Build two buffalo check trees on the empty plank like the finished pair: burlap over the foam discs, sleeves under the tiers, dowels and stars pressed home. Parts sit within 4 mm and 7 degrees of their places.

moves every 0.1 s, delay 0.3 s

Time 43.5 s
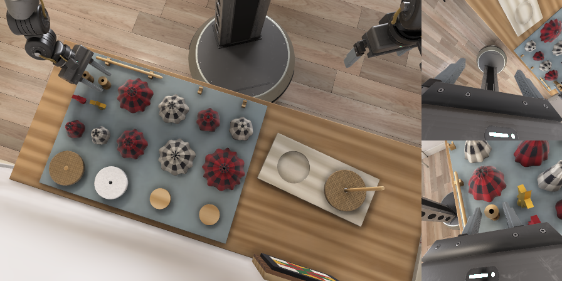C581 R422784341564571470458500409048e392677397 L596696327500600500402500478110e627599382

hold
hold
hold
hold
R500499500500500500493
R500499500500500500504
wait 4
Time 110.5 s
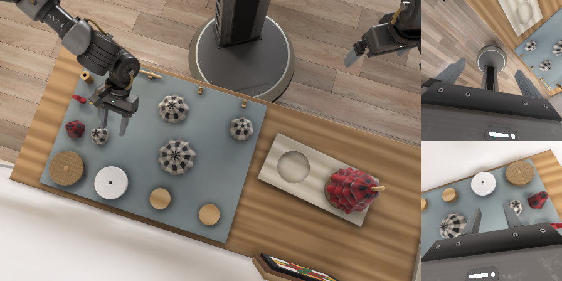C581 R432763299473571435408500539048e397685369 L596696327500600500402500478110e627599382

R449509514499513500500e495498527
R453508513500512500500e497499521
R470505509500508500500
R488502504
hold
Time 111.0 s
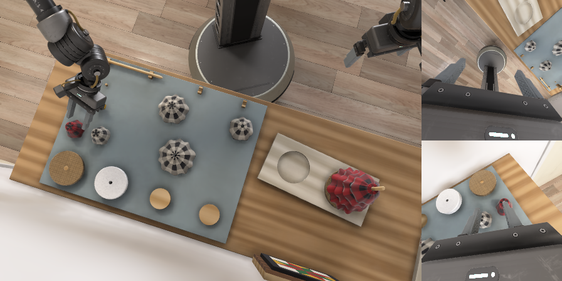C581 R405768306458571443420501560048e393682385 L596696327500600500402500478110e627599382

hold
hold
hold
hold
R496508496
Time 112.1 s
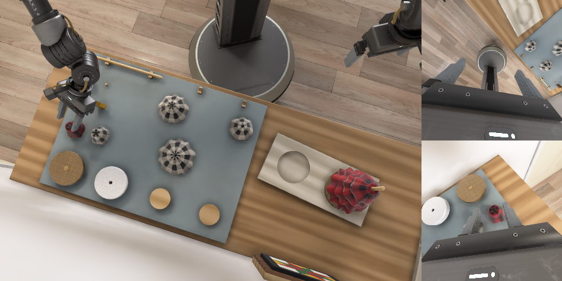C581 R397774305454571446424500565048e393683384 L596696327500600500402500478110e627599382

R500503501
hold
hold
hold
R500500500500500500476
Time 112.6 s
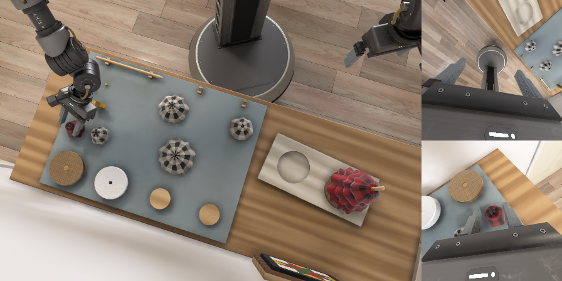C581 R395781304454571446424499565048e395685378 L596696327500600500402500478110e627599382

hold
hold
hold
R500500500500500500494
hold
hold
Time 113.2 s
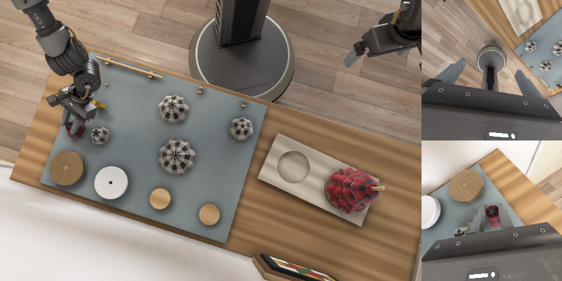C581 R395781304454571446424499565028e395685378 L596696327500600500402500478110e627599382

hold
R502485500
R505471498500499500500
R515461493500495500500
R528459487499492500500
R540460481499489500500
R546463478499487501500
R548466476499487501500
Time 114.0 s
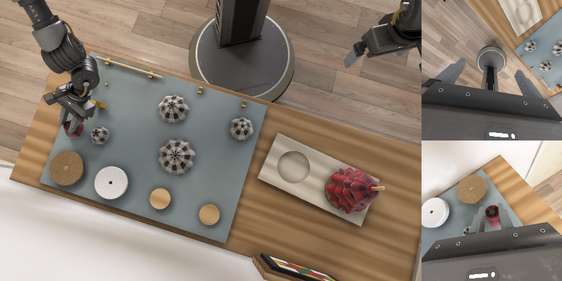C581 R398772303455571445422500563028e394683383 L596696327500600500402500478110e627599382

R548466477499487501500
R548466477499486500500
R548466478499486500500
R550468478500486500500
R551470479500486500500
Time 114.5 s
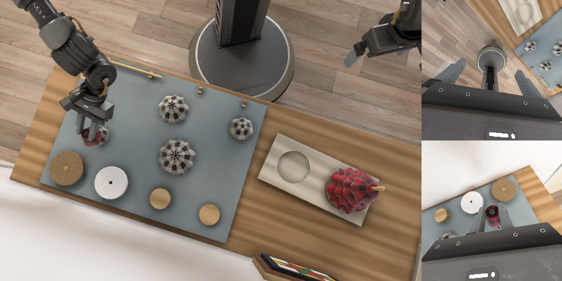C581 R420753292467569436411500545028e395682376 L596696327500600500402500478110e627599382

R553473479500486500500e517491460
R555475479501485500500e520488460
R556477480501484500500e521487463
R557481481502484500500
R558484482502484500500
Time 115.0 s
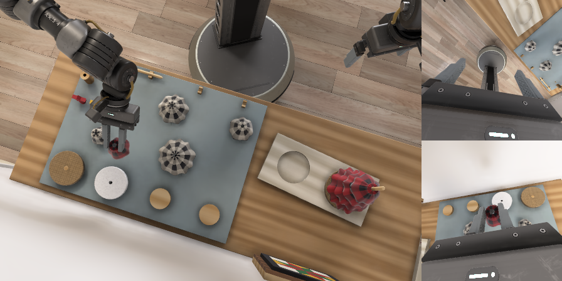C581 R445738282484569429402500522028e401681358 L596696327500600500402500478110e627599382

R561487483503483499500
R562492484504483499500
R562495485504482500500
R562497487504482501500
R561498488504483501500
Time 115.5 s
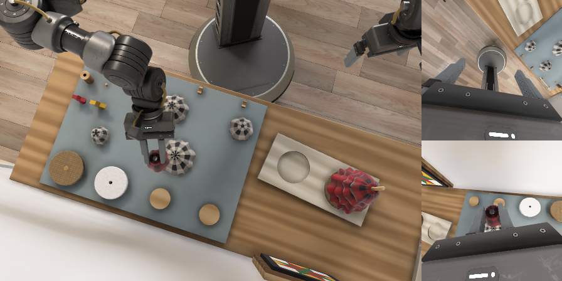C581 R474728272504571430400500494028e414675339 L596696327500600500402500478110e627599382

R563499489504483501500e538494470
R562498489503483501500e538493473
R562495491502483501500
R561494492502483500500
R562492493501483500500
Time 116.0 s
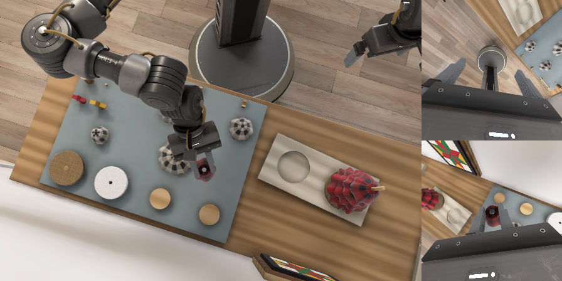C581 R505727265523576440407500464028e431673323 L596696327500600500402500478110e627599382

R562490494500483500500
R561487496499484499500
R561485497499485498500
R560482499498485498500
R560480500497485497500e539490492
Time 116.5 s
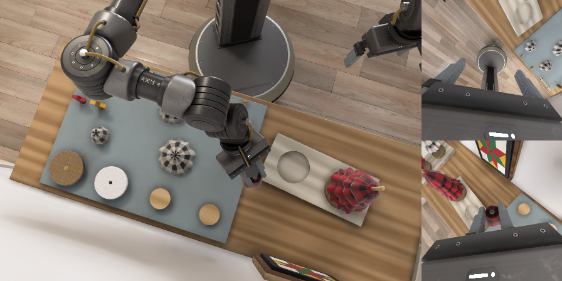C581 R536724261538579451421500438028e451670312 L596696327500600500402500478110e627599382

R559479501497485496500
R559479501497486496500
R559480500497486496500
R559483498497488496500
R560488495498491497500
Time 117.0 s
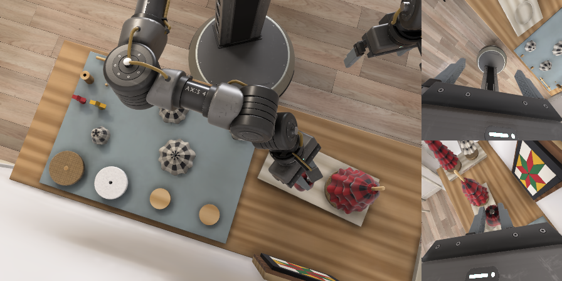C581 R567715260553575461440500420028e472666306 L596696327500600500402500478110e627599382

R560494493499494498500
R557502490
R551508489
R534517492
R515521495
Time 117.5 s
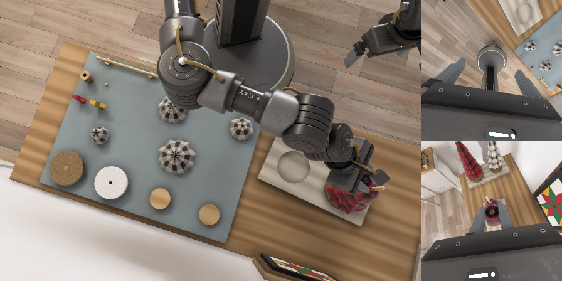C581 R597708258563571470457500410028e498664306 L596696327500600500402500478110e627599382

R502516498
hold
R498501500
hold
hold
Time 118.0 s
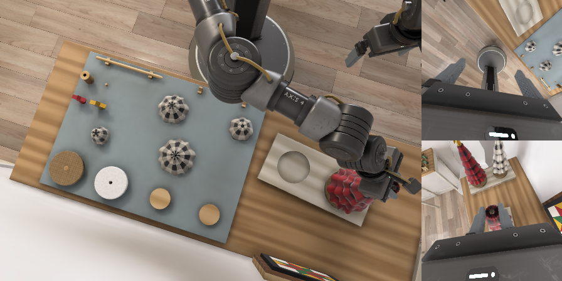C581 R613715255564571470457500410028e515668309 L596696327500600500402500478110e627599382

hold
hold
hold
R498500500
R499501500
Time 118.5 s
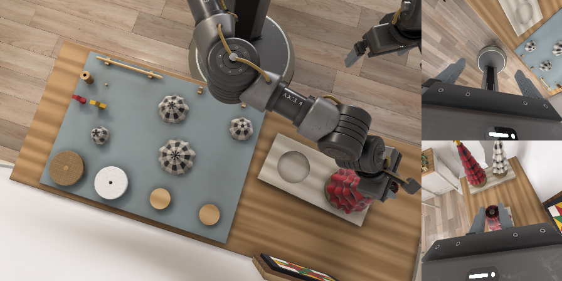C581 R612715255564571470457500410028e515668309 L596696327500600500402500478110e627599382

R500503500
R500505500
R500505500
R499505500
R500504500
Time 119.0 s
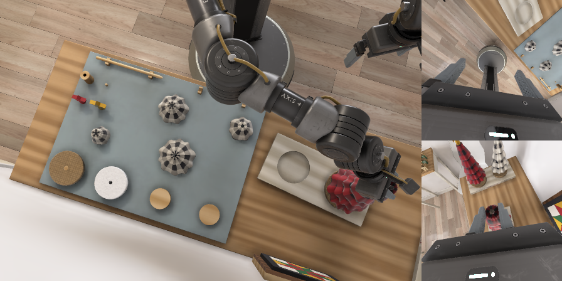C581 R612716255564571470457500410028e515668309 L596696327500600500402500478110e627599382

R500503500
hold
hold
hold
R500509500
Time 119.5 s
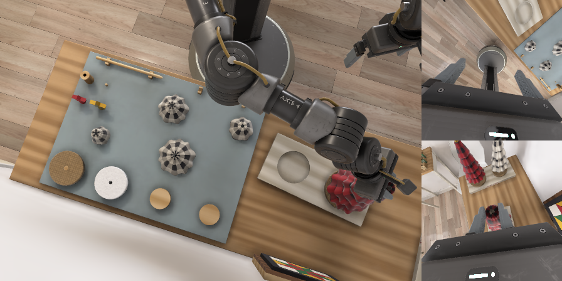C581 R612718255564571470457500410028e515670309 L596696327500600500402500478110e627599382

R500519500
R500525501
R499523500
R499519500
R499514500
R500507501
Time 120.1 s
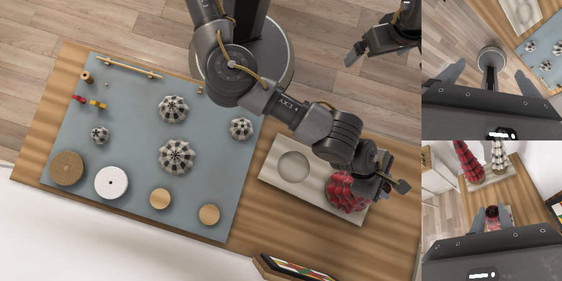C581 R612724255564571470457500410028e514674308 L596696327500600500402500478110e627599382

hold
hold
R500500500
hold
R500500500500500500518
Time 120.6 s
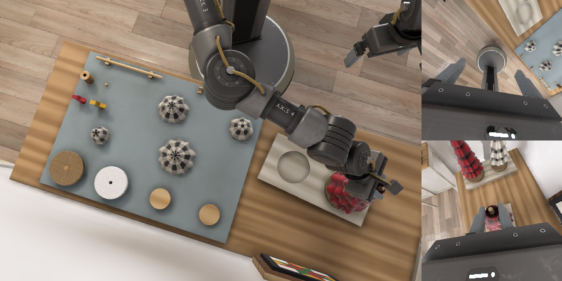C581 R612730255564571470457500410028e514678308 L596696327500600500402500478110e627599382

hold
hold
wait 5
R489493505
R477486511
R464482515
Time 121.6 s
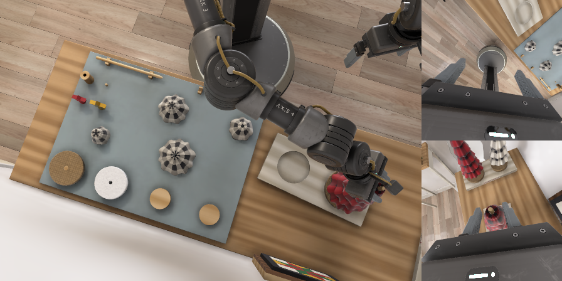C581 R612731255564571470457500410046e514678308 L596696327500600500402500478110e627599382

R456486518500499500500
R450496519
R447506519501499501500
R447513519501499501500
R446514519501498501500
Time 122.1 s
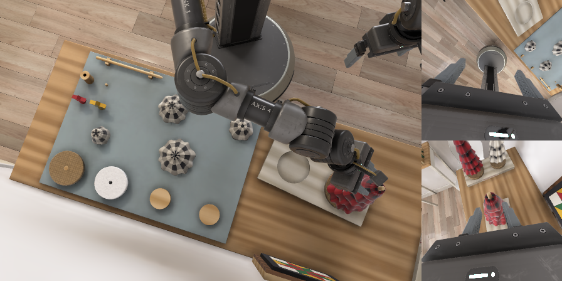C581 R600725260564571470457500410046e497675305 L596696327500600500402500478110e627599382

R445515520
R444515519
R445514519501499501500e446506514
R445514519501498501500e446504518
R446514519
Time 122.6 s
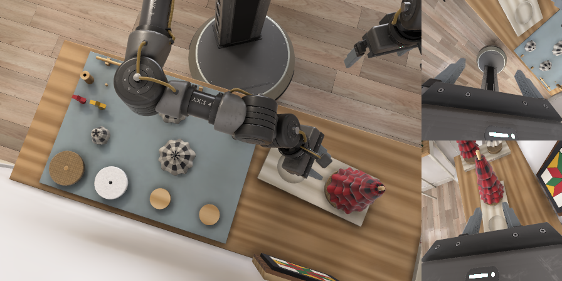C581 R573730270564572471459500409046e468679306 L596696327500600500402500478110e627599382

R446515519501499501500
R446513519500499501500
R446514519501498501500
R446514519
R446514518
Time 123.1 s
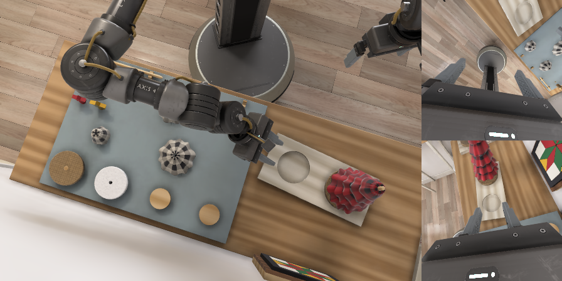C581 R545737279563572473460500408046e441683316 L596696327500600500402500478110e627599382

R446514519500499501500
R447513519
R446513519500498501500
R446514518
R446514518501499501500
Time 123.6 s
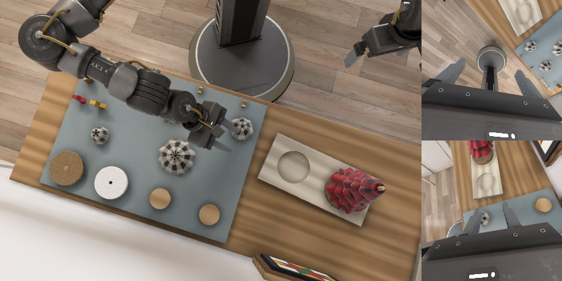C581 R518744289563573474462500407046e418686334 L596696327500600500402500478110e627599382

R447514519501499501500
R447513519
R446514518500499501500
R446514518501499501500
R446514519501499501500
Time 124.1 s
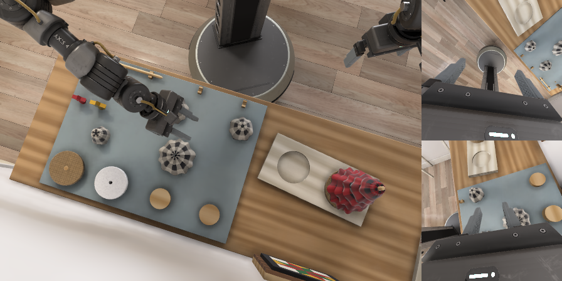C581 R490751298563574476464500407046e402686357 L596696327500600500402500478110e627599382

R446514519500499501500
R446514519500499501500
R447513518e495496527
R446513518501499501500
R446513518500498501500
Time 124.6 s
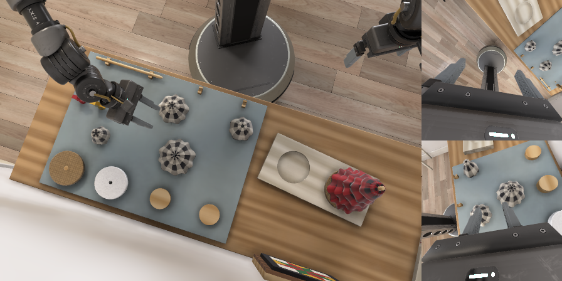C581 R463758308562575477466500406046e395682377 L596696327500600500402500478110e627599382

R446515519
R448513518500499501500
R451512517501499501500
R452512517
R457511515500499501500
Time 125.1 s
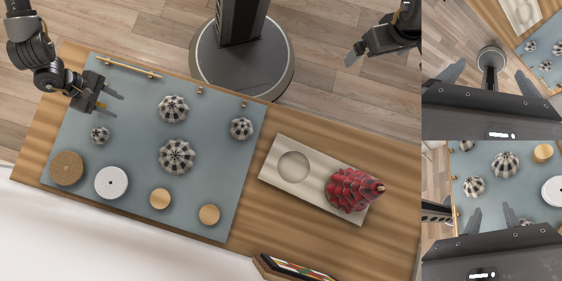C581 R436765317562576479468500405046e393679389 L596696327500600500402500478110e627599381

R472507510
R489503504
hold
hold
hold
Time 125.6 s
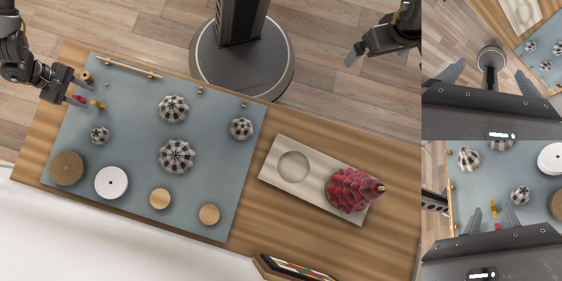C581 R414770325562576480469500405046e393677389 L596696327500600500402500478110e627599381

hold
hold
R508510497501500500486
R515520495
R515527495
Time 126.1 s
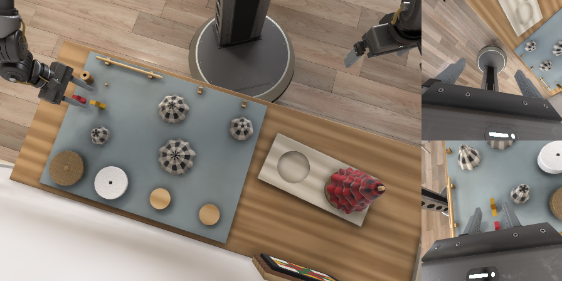C581 R414770325561576480469500405046e393677389 L596696327500600500402500478110e627599381

R509527497
R504525499
R501520500
R500512501
hold
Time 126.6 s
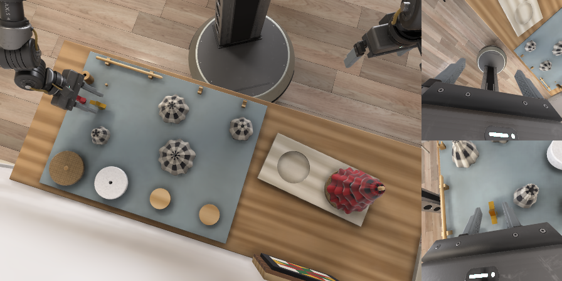C581 R419781323562577481470501405042e393681384 L596696327500600500402500478110e627599381

R501500500
hold
hold
hold
R500500500500500500468
